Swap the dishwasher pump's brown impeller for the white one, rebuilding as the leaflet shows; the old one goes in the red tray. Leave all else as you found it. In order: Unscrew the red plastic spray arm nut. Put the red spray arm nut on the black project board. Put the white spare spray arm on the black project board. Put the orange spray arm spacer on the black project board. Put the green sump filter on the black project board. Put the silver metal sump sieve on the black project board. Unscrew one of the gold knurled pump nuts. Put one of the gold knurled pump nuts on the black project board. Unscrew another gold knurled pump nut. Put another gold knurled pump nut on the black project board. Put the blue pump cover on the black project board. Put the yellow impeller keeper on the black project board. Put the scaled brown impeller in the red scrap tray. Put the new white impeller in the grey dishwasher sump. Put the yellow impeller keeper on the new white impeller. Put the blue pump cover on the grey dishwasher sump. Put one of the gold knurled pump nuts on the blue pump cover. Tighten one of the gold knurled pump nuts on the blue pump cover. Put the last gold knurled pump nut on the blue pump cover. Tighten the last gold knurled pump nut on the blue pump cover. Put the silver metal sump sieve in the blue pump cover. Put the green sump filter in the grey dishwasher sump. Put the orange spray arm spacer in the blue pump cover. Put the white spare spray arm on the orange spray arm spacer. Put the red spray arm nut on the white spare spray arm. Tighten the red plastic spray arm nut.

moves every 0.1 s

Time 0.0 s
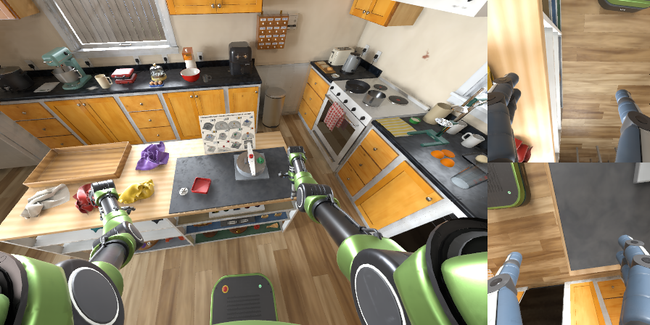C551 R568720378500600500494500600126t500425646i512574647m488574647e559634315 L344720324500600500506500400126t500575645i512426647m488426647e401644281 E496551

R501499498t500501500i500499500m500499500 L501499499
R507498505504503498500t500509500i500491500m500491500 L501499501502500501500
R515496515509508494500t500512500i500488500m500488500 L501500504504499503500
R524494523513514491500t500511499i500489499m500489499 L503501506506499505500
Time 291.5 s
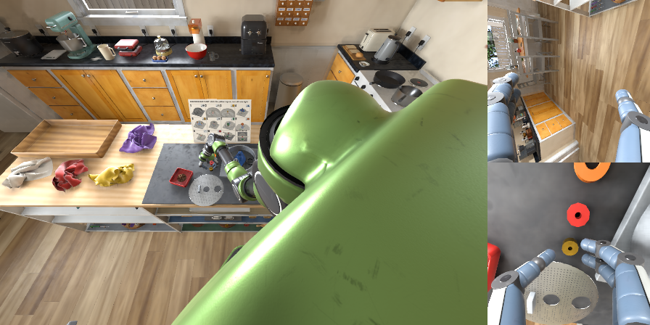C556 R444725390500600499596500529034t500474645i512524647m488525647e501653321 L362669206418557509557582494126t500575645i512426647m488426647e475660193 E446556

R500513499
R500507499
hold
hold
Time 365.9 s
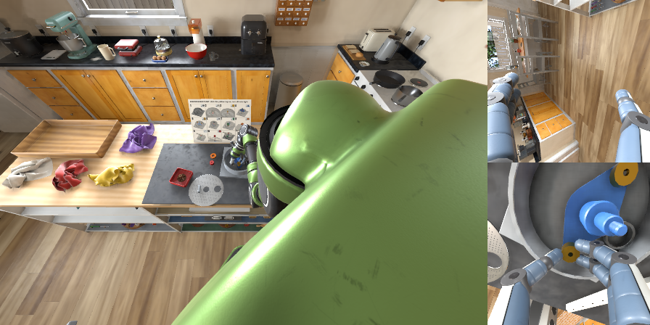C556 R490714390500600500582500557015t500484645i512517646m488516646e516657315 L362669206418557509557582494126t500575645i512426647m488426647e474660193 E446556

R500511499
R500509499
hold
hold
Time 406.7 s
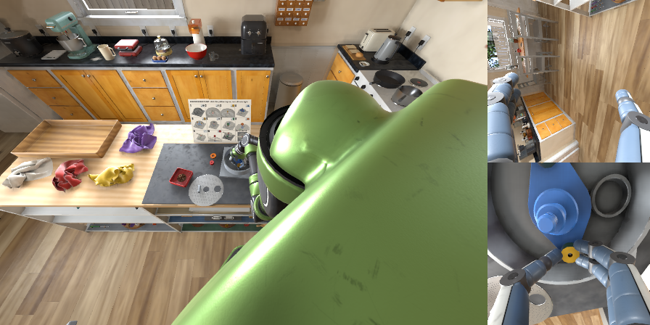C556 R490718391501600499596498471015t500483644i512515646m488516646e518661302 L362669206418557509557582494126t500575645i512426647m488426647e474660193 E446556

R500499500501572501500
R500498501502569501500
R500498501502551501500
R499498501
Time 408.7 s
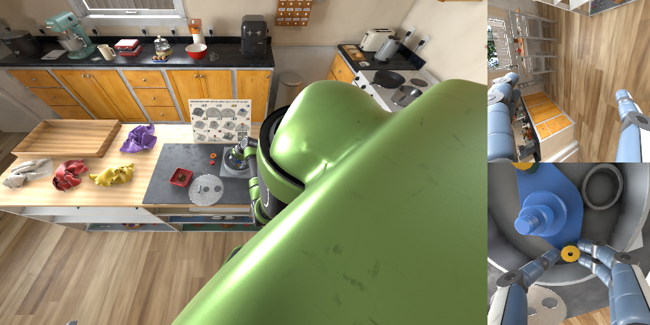C556 R490718391501600500596499473024t500479645i512520647m488520647e518661300 L362669206418557509557582494126t500575645i512426647m488426647e474661193 E446556

R501499498499425501500t500499501m500502500
R501498498499429501500t500498501
R500498497499448501500
hold
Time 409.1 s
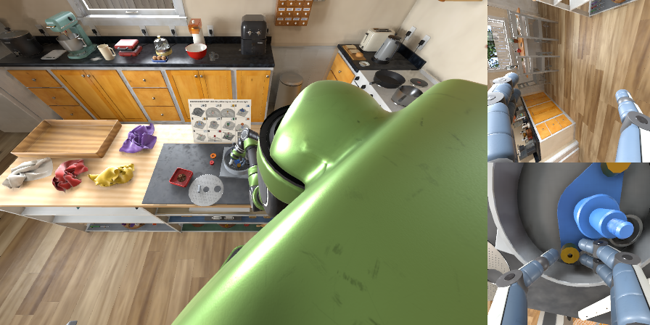C556 R490718391501600501591499542027t500478645i512522647m488522647e517658313 L362669206418557509557582494126t500575645i512426647m488426647e474660193 E446556

hold
hold
R501499499499499500500
hold
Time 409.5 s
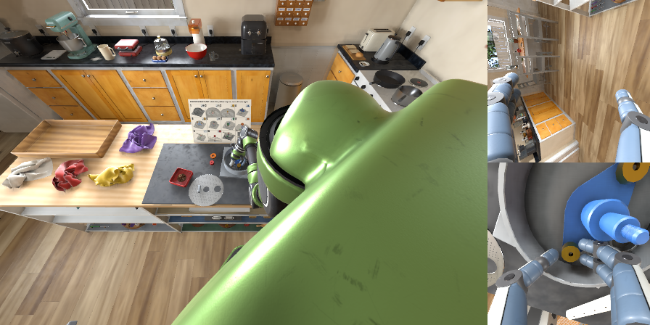C556 R490718390500600501582500557027t500477646i512522647m488522647e516657315 L362669206418557509557582494126t500575645i512426647m488426647e475660193 E446556

hold
hold
hold
R501499499500501500500t500504500i500495500m500495500
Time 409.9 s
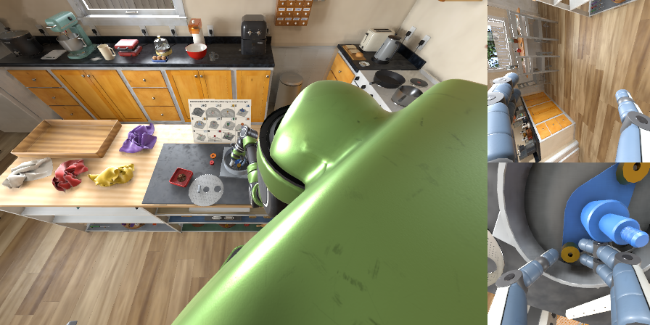C556 R490718390500600500582500557027t500478646i512522647m488522647e516657315 L362669206418557509557582494126t500575645i512426647m488426647e475660193 E446556

R501499499500502500500t500505500i500494500m500494500
R500499499500504500500t500505500i500494500m500494500
R500499499500505500500t500505500i500495500m500495500
R500499499501507500500t500503499i500497499m500497499
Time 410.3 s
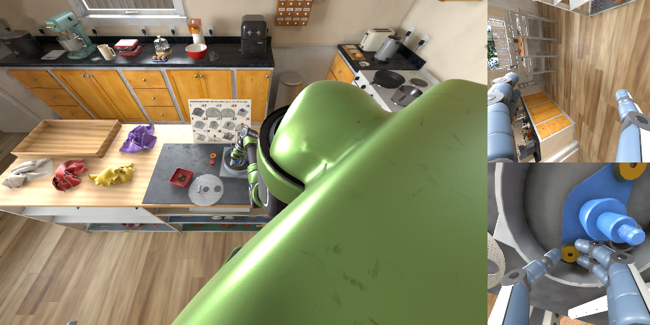C556 R490718390500600500585500553017t500482646i512517647m488517647e517657315 L362669206418557509557582494126t500575645i512426647m488426647e474660193 E446556

R500499499501510500500t500506497i500494497m500495497
R500499499501522500500t500509496i500492497m500492497
R500499500500537500500i500493497m500493497
R500499500500553500500t500509497i500493498m500492498
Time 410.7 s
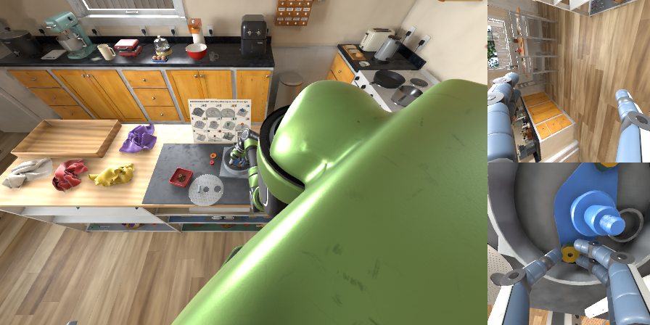C556 R490718390501600500596499528015t500483645i512515646m488516646e517658311 L362669206418557509557582494126t500575645i512426647m488426647e475660193 E446556

R500499500500564500500m500493498
R500498500501570500500
R500499501501572500500
R500499501502572501500
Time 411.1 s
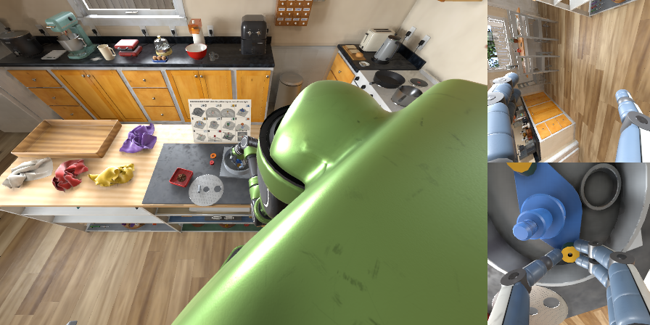C556 R490718391501600499588498452015t500483645i512516647m488516647e518661299 L362669206418557509557582494126t500575645i512426647m488426647e474661193 E446556

R500498501502569501500
R500498501502551501500
hold
hold
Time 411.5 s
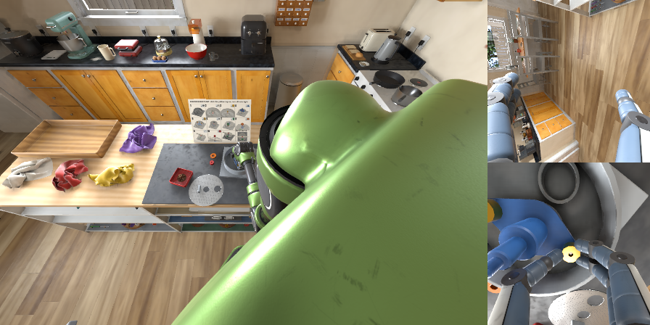C556 R490718392500600500551500414015t500484645i512516647m488516647e519662293 L362669206418557509557582494126t500575645i512426647m488426647e474661193 E446556

R499498500501503500500t500507497i500492497m500492497
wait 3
R500499499500500500500
hold
hold
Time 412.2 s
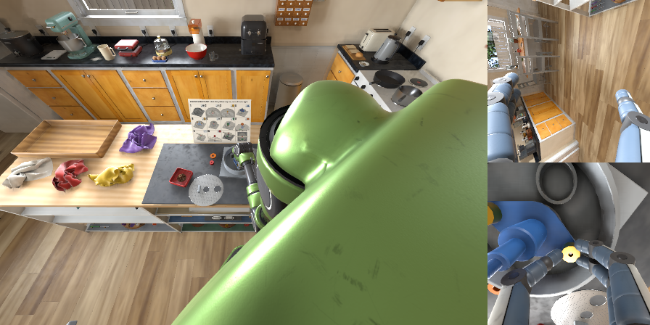C556 R490718391500600500549500413015t500484645i512516647m488516647e519662292 L362669206418557509557582494126t500575645i512426647m488426647e474661193 E446556

hold
R500499499500500500500
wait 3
R500499500500497500500t500506498i500494498m500494498
R499498500500492500500t500502499i500498499m500498499
R499498500500476500500t500499500i500501500m500501500
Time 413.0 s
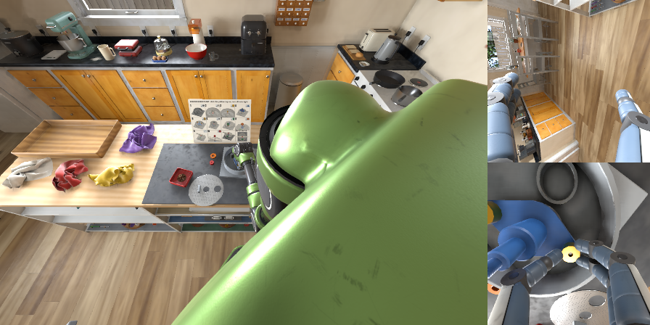C556 R490718391501600500551500414015t500484645i512516647m488516646e519662292 L362669206418557509557582494126t500575645i512426647m488426647e474661193 E446556

R499499499500457500500t500498500i500502500m500502500
R500499498500441500500t500496500i500502500m500503500
R500499498500431501500t500496500i500503500m500504500
R501499499499427501500t500497500
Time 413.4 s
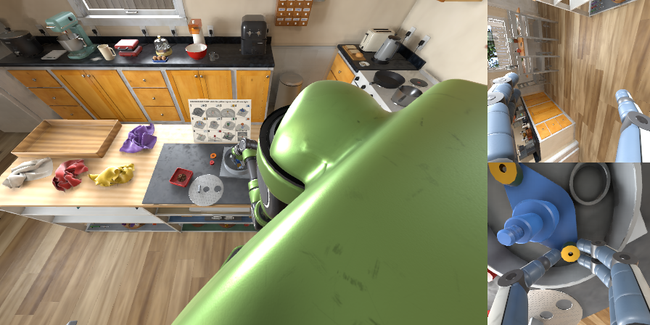C556 R490718391502600500589498454022t500480645i512520647m488520647e519661298 L362669206418557509557582494126t500575645i512426647m488426647e474661193 E446556

R501499498499426501500t500499500
R501499498499425501500t500499501
R501498497499429501500
R500498497498448501500
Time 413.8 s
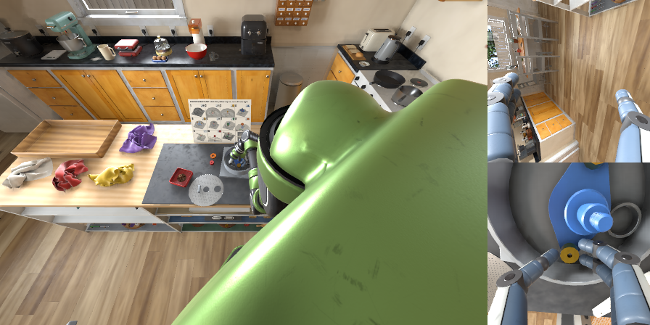C556 R490718391501600501594498535026t500478645i512521647m488521647e517659310 L362669206418557509557582494126t500575645i512426647m488426647e474660193 E446556

R500498497498471501500t500499500
hold
hold
hold
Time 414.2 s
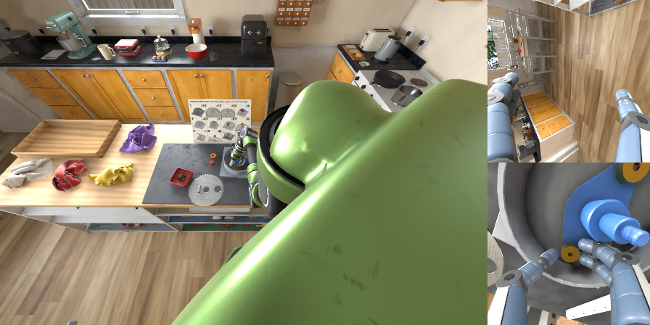C556 R490718390500600500582500557027t500477646i512521647m488521647e517657315 L362669206418557509557582494126t500575645i512426647m488426647e475660193 E446556

hold
R501499500500501500500t500505500i500494500m500495500
R500499500500502500500
R500499499500504500500t500505500i500494500m500495500
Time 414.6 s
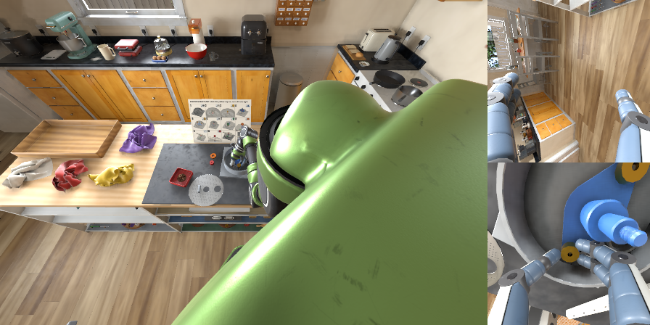C556 R490718390500600500583500556019t500481646i512517647m488518647e516657315 L362669206418557509557582494126t500575645i512426647m488426647e475660193 E446556

R500499499500505500500i500498499m500498500
R501499498500507500500t500503499i500496499m500497499
R500499499500510500500t500506497i500494497m500494498
R500499499501522500500t500509496i500492497m500493497
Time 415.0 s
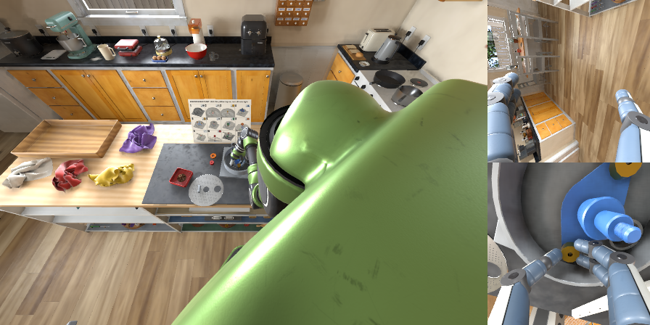C556 R490718390500600500587500550016t500483645i512516647m488517647e517657314 L362669206418557509557582494126t500575645i512426647m488426647e474660193 E446556

R500499499501537500500
R500499500501553500500i500492497m500493497
R500499500501564500500t500508497m500493498
R500498500501570501500
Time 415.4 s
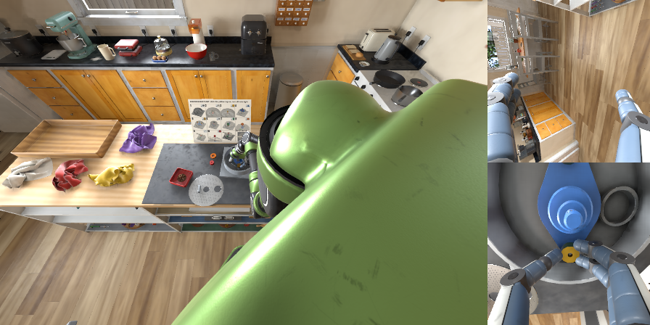C556 R490718391501600500600498491015t500483645i512515646m488516646e518660306 L362669206418557509557582494126t500575645i512426647m488426647e475660193 E446556

R500498501501573501500i500493498
R500498501501572501500
R500498501502569501500
R500498501502550501500
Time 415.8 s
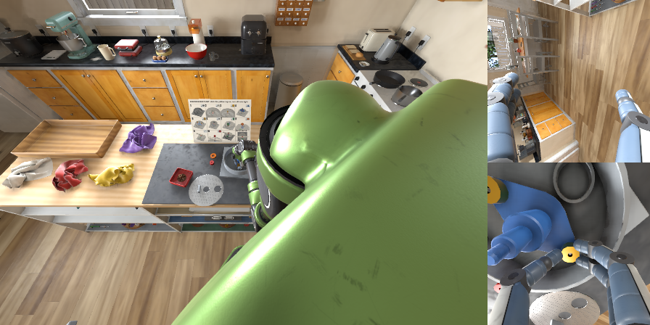C556 R490718391501600499563499422015t500483645i512515647m488516646e519662295 L362669206418557509557582494126t500575645i512426647m488426647e474661193 E446556

R499498501502529501500
hold
hold
hold
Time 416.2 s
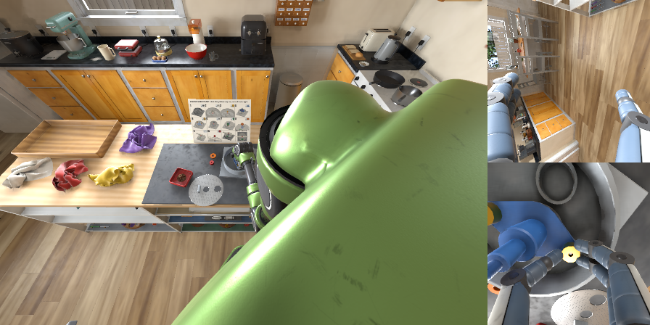C556 R490718391500600500549500413015t500484644i512516647m488516646e519662292 L362669206418557509557582494126t500575645i512426647m488426647e474661193 E446556

hold
R500499499500500500500
hold
hold
hold
R500499499500500500500
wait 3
R500499500500497500500t500505498i500493498m500494498
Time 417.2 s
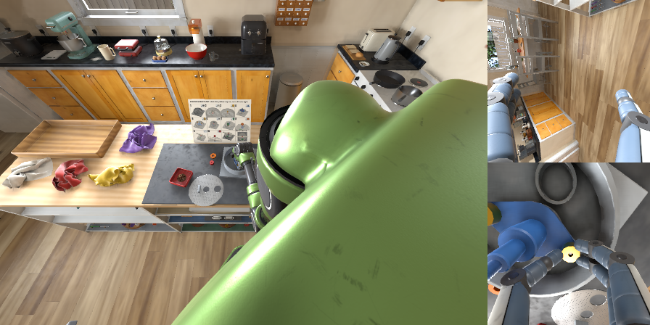C556 R490718391500600500549500413015t500484644i512516647m488516646e519662292 L362669206418557509557582494126t500575645i512426647m488426647e474661193 E446556

R499498500500492500500t500502499i500498499m500498499
R499498499500475499500t500499500i500501500m500501500
R499499499500457500500t500498500i500502500m500502500
R500499498500440500500t500497500i500503500m500503500
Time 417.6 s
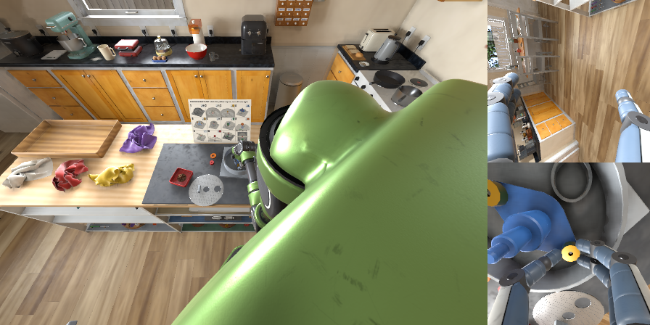C556 R490718391501600499572499431019t500482645i512519647m488518647e519662294 L362669206418557509557582494126t500575645i512426647m488426647e474661193 E446556

R500499498500432501500t500496500i500503500m500504500
R500499499500427501500
R500499498500426501500i500503500
R501499498499425501500
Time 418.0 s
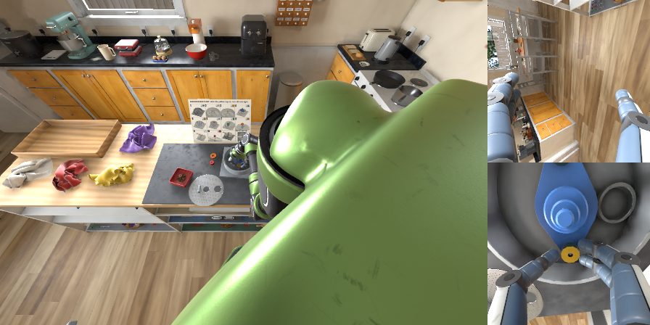C556 R490718391502600501600498505026t500478645i512522647m488521647e518660304 L362669206418557509557582494126t500575645i512426647m488426647e474661193 E446556

R501498497499429501500t500499501
R501498498498449501500
R500498498498472501500
Rt500499500i500499499
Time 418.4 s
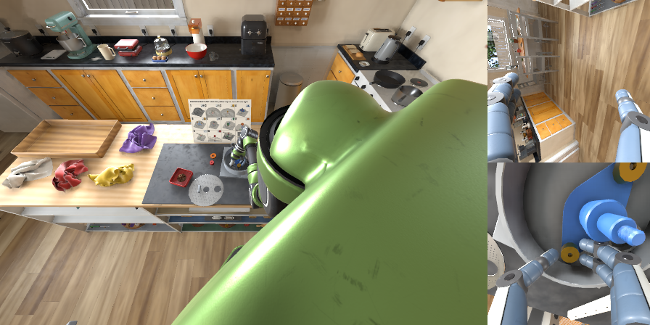C556 R490718390500600500583500556027t500477646i512523647m488522647e517657314 L362669206418557509557582494126t500575645i512426647m488426647e475660192 E446556

R501499498
R501499498500499500500
hold
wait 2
R500499499500501500500t500505500i500496500m500495500
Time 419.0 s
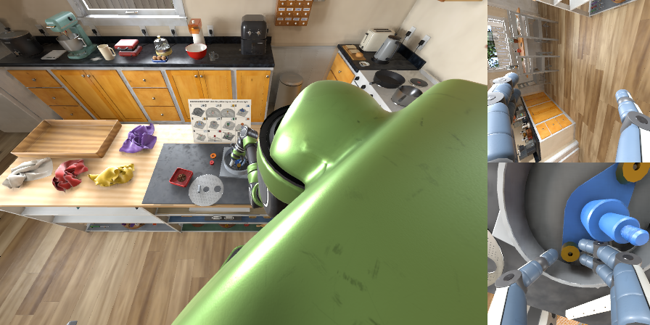C556 R490718390500600500582500557027t500477645i512521646m488522647e516657315 L362669206418557509557582494126t500575645i512426647m488426647e474660193 E446556

R500499499500502500500
R501499499500504500500t500505500i500496500m500495500
R501499499500505500500t500505500i500496500m500495500
R500499499500507500500t500504500i500496500m500499500
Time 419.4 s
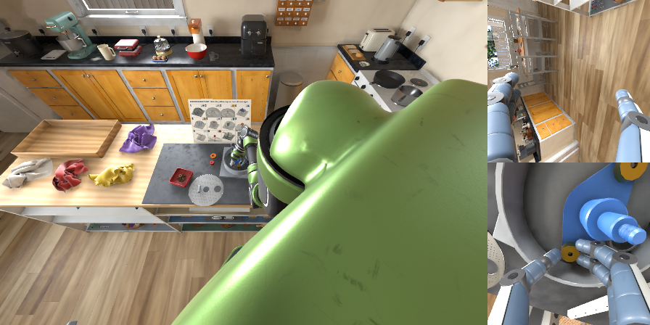C556 R490718390500600500584500554018t500482646i512517646m488517647e517657314 L362669206418557509557582494126t500575645i512426647m488426647e474660193 E446556

R500499499500510500500t500502499i500499500m500498499
R500499499500522500500t500505498i500497499m500496498
R500500500500537500500t500508496i500494497m500492497
R500499500501553500500t500509496m500492497
